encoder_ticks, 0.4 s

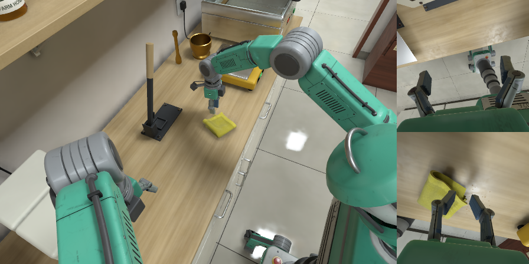R joints 125 5 -11 73 9 -57 -21, 599 -390 56, -7 3 -100, 9 -100 -4, 30. L joints 153 16 39 83 -29 -84 35, 496 188 348, 0 0 -100, 0 -100 0, 116. Torso joints 240. Base. Camera 291 241 828, 32 -50 -80, -87 -48 -4
3471,2102,1918,2878,2152,1400,1806,30,3785,2229,2490,2998,1720,1095,2445,116,240,0,0,2048

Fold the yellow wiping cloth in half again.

3460,2058,1851,2887,2246,1404,2028,27,3786,2229,2491,2997,1720,1094,2445,116,240,0,0,2048
